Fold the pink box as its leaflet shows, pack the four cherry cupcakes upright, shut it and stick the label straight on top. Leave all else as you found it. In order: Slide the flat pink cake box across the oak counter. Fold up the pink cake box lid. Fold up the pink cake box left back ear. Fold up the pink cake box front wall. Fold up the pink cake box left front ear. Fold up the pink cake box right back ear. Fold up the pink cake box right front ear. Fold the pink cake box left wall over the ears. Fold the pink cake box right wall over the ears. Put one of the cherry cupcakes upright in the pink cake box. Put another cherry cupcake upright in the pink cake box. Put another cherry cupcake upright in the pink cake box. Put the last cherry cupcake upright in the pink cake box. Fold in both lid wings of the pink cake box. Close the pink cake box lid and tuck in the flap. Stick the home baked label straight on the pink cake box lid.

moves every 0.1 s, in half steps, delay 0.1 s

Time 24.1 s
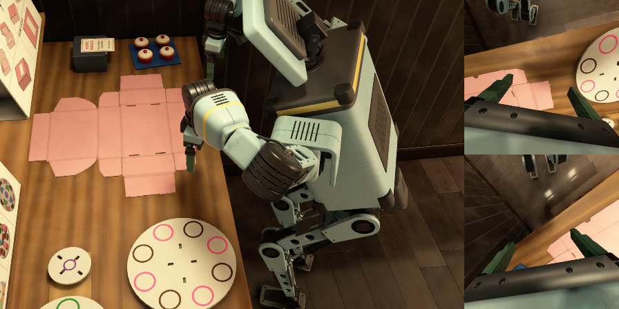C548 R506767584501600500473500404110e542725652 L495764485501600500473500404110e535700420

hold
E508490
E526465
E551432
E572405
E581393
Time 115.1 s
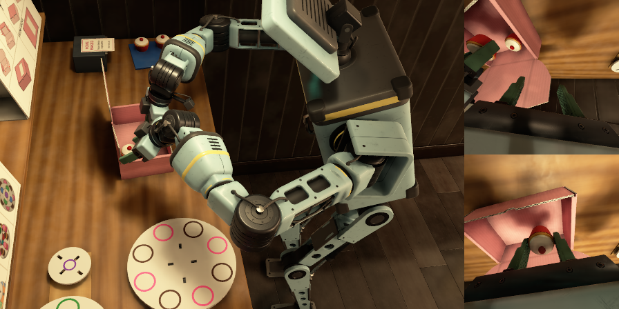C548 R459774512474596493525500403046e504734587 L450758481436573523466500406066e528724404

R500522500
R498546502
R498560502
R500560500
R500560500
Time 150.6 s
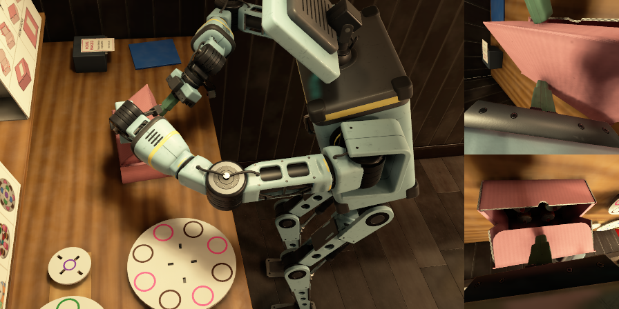C548 R466768525436568465549500413000e515739621 L442772518483576563519565426000e513737438

R504544502 L512522505
R504542502 L512522505
R502538502 L510522505e500502496
R500524502 L508518503
hold
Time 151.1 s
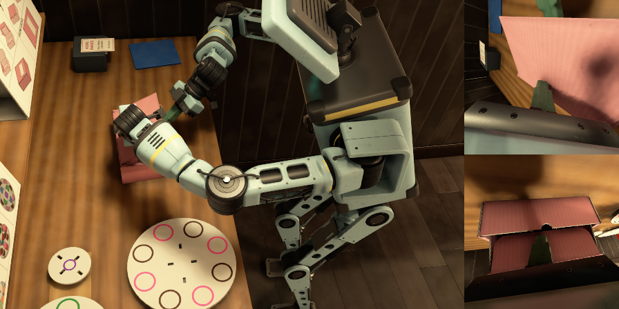C548 R468779525436569465549500413000e516745622 L444776519483576563519565426000e513738436

hold
R522490505 L510516497
R547480515498502500530e511490521 L516522493
R541470540488510501500e529490546 L514530493
R518466565476518500500e548494569 L506528498498500498500
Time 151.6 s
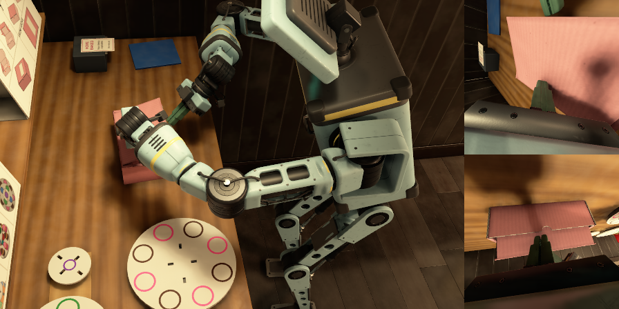C548 R475775529435567464546497411016e519743627 L446778518483576563519565426000e514739434

R501468580470522500500e563498578 L502524498
R493474585470524498500e569496576 L502522498
R483480583472524498500 L500516498
R473490584472522500500 L500516498
R463496583472522500500 L500516498
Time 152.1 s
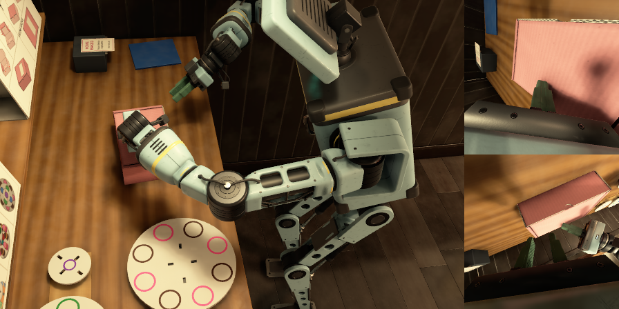C548 R472769552428558462526471408030e538743646 L446781518483576563519565426000e514740434

R457500583470522500500 L500510498
R453504581470522500500 L500496498
R453506583472524500500 L502478494496500498500
R453504583472524500500 L504460472488500501500
R453504585470522500500e537486518 L507452447480498501500
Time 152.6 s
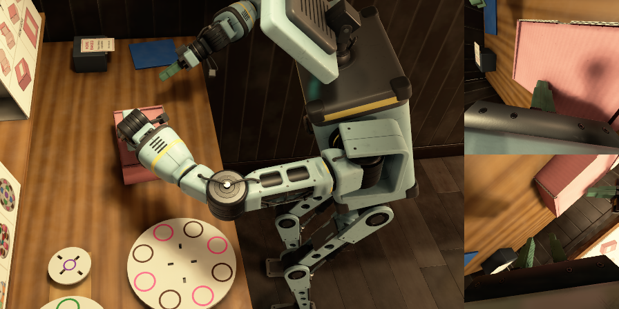C548 R460769574420548464506446416030e552742655 L446776515483578560519562424000e514737432

R453504585470522498500 L508456435476498502500
R453504585472524498500 L508462431476498502500
R453508585472524498500 L508468429476500500500
R453506585472524500500 L506470432478500499500
R455506583472524500500 L503482458486500501500
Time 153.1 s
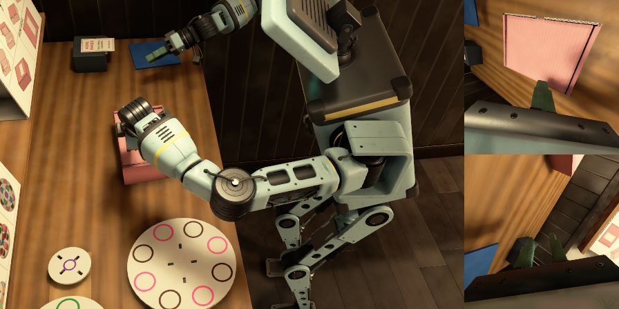C548 R447771597414540470488425435030e558740657 L448766497482589541519544413000e517726424

R455504581472522500500 L501496486494500500500
R455504581470522500500
R457506579470524500500
R456510571472524500500
R454512563472524500500
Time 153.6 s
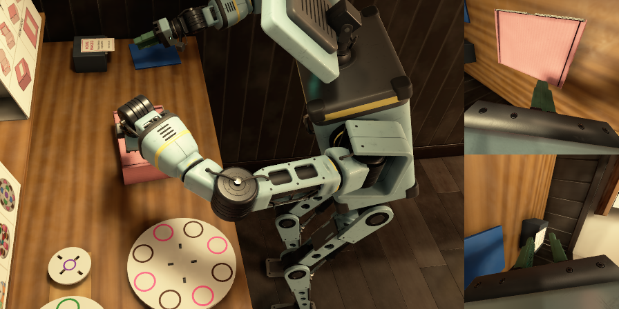C548 R435773618408534479476411461030e558743656 L449765495482590539519542411000e517725424

R451518551470524500500e471524484 L500500500
R450526537470522498500e467532478 Le500492498
R451528521472522498500e466542472
R459528511474522500500
R476520502484514501500
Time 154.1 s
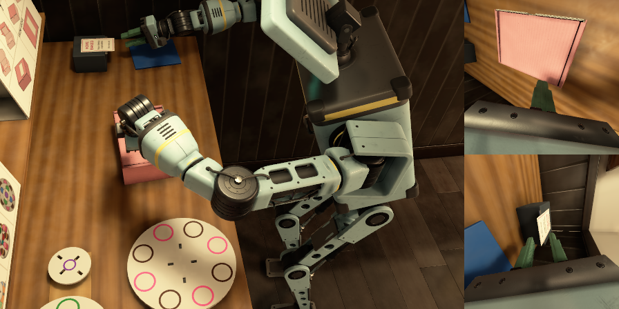C548 R422779627405531490470405492030e549753650 L449765495482590539519542411000e517724424

R494510500
R500498502500502500500
R502498500
R500500498
R496502498500500500492
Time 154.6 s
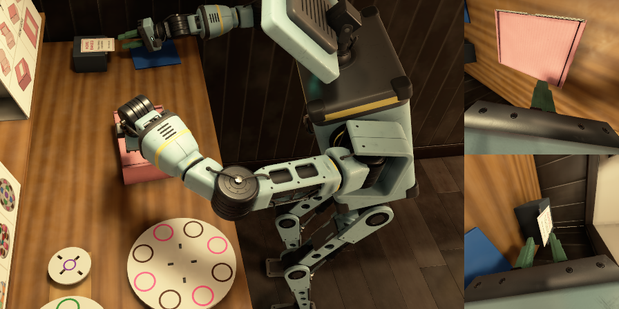C548 R421780627405531492469405495030e549755649 L449765495482590539519542411000e517724424

R480502497
R466504496
R460506497
R462508496
R476504500
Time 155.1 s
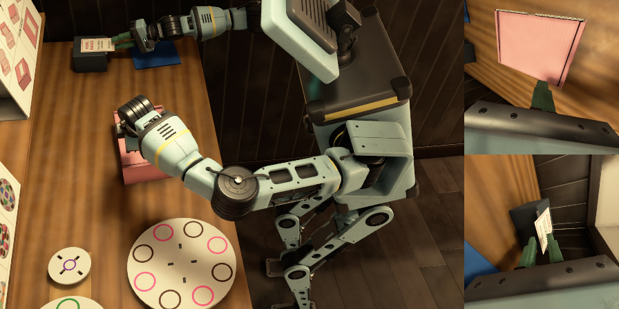C548 R413782626405531492470405495022e541755644 L449765495482590539519542411000e517724424

hold
hold
R502500500500500500478
hold
hold
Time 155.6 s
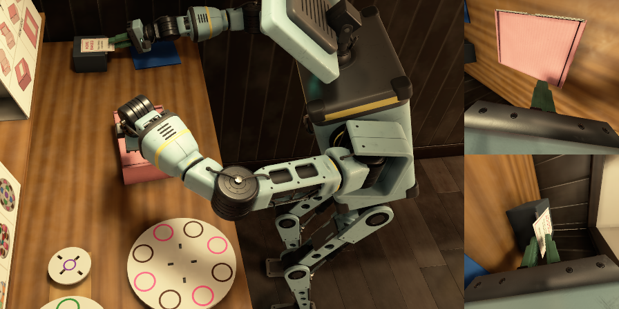C548 R412782626405531492470405495003e540755644 L449765495482590539519542411000e517724424

hold
R502508500
R506496500
R512478499
R516444497
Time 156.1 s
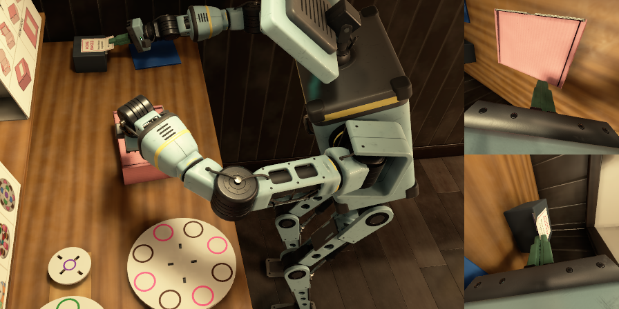C548 R413779626405530492470405496000e541754645 L448766495482590539519542411000e517724424

R515418489e509456521
R522422467500498498500
R531440444500498496500
R535466424502498494500
R539484413502498494500
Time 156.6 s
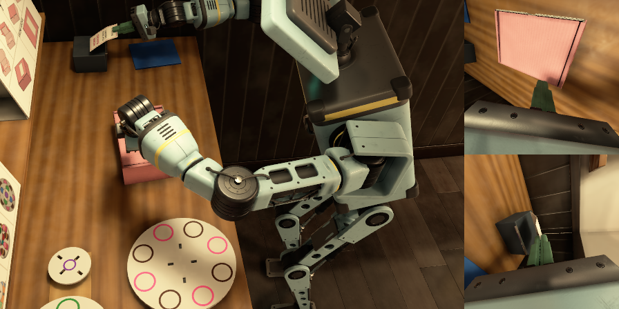C548 R420761615406533491467406495000e544748649 L449765495482590539519542411000e517724424

R542498407502496496500
R542502407500496496500e494510492
R542504405500498494500e485510487
R542502405502498494500e479514481
R542504403502496494500e474518476
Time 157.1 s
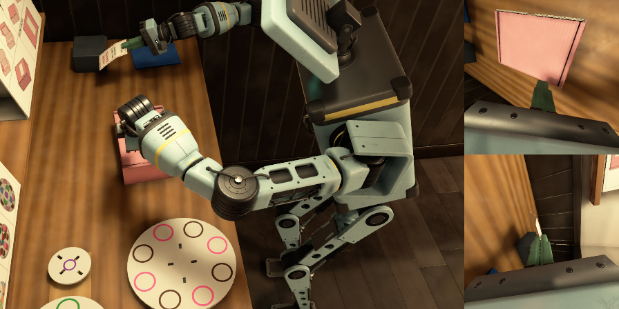C548 R432761590408538489463407493000e541751646 L449765495482590539519542411000e517724424

R542504403e472518472
R544502401502498496500e466518466
R544502403502498494500e461520460
R544504403500496494500e461522454
R542504405500496496500e461520448
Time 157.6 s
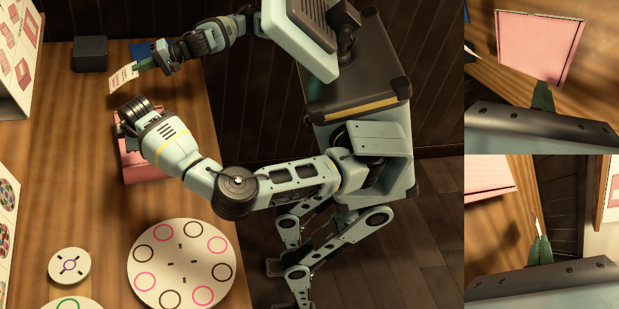C548 R444762563410542487459409491000e532757636 L449765495482590539519542411000e517724424

R540504407502498494500e458518443
R540502409502498494500e458516439
R538502411502498496500e460514436
R537504417502498496500e464512436
R535502424500496494500e468510438
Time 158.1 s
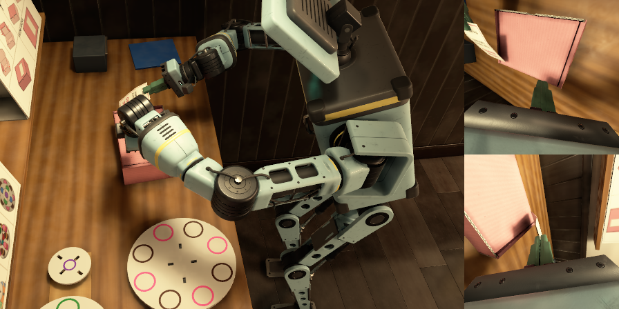C548 R455762539412546486455411489000e521761619 L449765495482590539519542411000e517724424

R532502430500496494500e470508440
R528502436502498494500e474506444
R523500446502498496500e481502451
R514500469
hold
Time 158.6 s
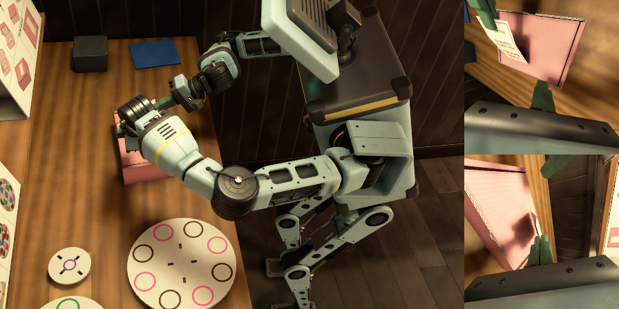C548 R462762524415549484452413487000e515762606 L449765495482590539519542411000e517724424

hold
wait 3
R500500500
hold
hold
R504516500
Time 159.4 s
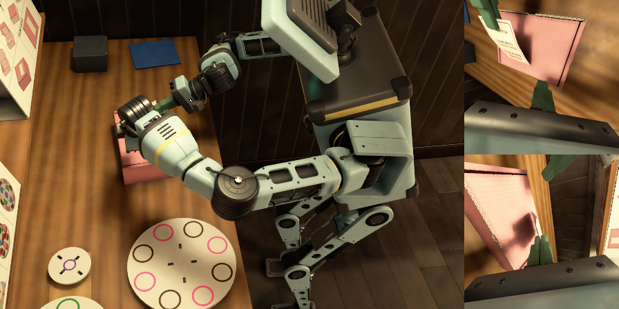C548 R462763524415550484452413487000e515762606 L449765495482590539519542411000e517724424

R506534502
R504544502e518534503
R500540500e522540499 L498502506
R498538498e518534499 L492512539
R496534498 L487524573
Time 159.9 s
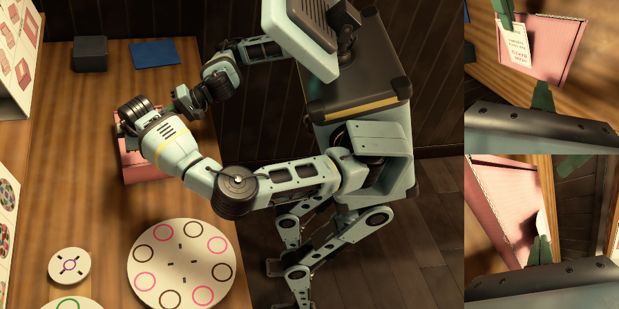C548 R463772524415549484452413487000e520770606 L448766498482590539519542411000e516724426

R496532500 L484532593
R496522502500500500516 L484534593
R498512500 L486548571
L491558547
L493548520
